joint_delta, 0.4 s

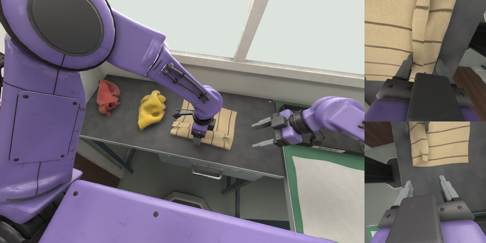R joints 117 78 58 126 -44 -71 -32, 405 -196 879, 1 53 -85, 100 -1 0, 70. L joints 141 -9 36 109 -16 -43 -28, 402 7 816, 0 1 -100, -100 9 0, 61. Torso joints 658. Base. Head 12 58. Camera 118 14 1359, 52 11 -85, 21 -98 0

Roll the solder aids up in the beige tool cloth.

L504500501507499504502494 B500500500
